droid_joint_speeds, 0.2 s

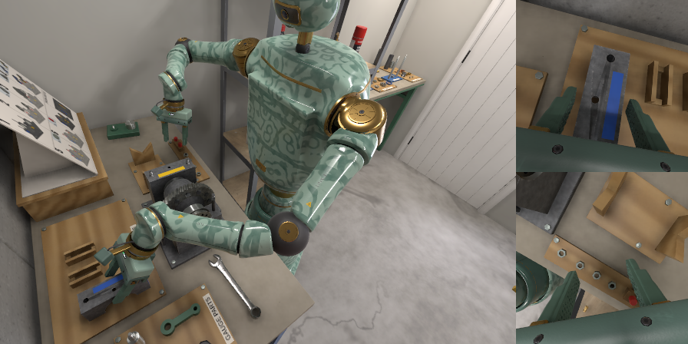R joints 69 70 -72 136 102 -97 -131, 363 -254 943, 13 12 -98, 71 -71 0, 60. L joints 67 19 -72 69 51 -73 -104, 675 132 865, 61 1 -79, 2 -100 0, 64. Torso joints 330. Base. Camera 588 489 1501, -48 -55 -68, -81 57 11

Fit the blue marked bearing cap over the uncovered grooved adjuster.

[0.00, 0.00, 0.00, 0.00, 0.00, 0.00, 0.00, 0.45, 0.00, 0.00, 0.00, 0.01, 0.00, 0.00, 0.00, 0.78, 0.000, 0.000, 0.000, 0.00]
